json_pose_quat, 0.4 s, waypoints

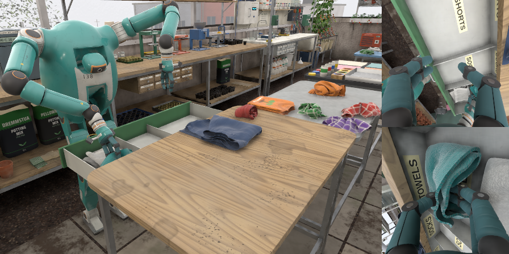R 538 -153 743, 70 3 -71, -71 -3 -70, 7, tips 0 -12 144, 12 12 145, -12 11 144. L 408 261 942, 1 0 -100, 94 -33 0, 49, tips 0 34 146, 12 -33 147, -12 -32 147. Base. Camera 1474 -659 1317, -64 66 -39, 72 70 -1
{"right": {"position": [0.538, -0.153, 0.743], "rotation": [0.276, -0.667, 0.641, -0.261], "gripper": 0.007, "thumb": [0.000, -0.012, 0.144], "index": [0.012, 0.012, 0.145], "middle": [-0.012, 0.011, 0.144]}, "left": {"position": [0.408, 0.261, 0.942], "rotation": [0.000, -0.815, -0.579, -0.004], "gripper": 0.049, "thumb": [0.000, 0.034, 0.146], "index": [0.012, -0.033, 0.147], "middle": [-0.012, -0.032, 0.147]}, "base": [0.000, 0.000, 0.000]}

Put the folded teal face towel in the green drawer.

{"right": {"position": [0.542, -0.167, 0.732], "rotation": [0.246, -0.681, 0.649, -0.234], "gripper": 0.000, "thumb": [0.000, 0.008, 0.132], "index": [0.012, -0.004, 0.138], "middle": [-0.012, -0.002, 0.138]}, "left": {"rotation": [-0.004, -0.812, -0.583, -0.006], "gripper": 0.050, "thumb": [0.000, 0.033, 0.146], "index": [0.012, -0.032, 0.147]}, "base": [0.001, 0.000, 0.000]}
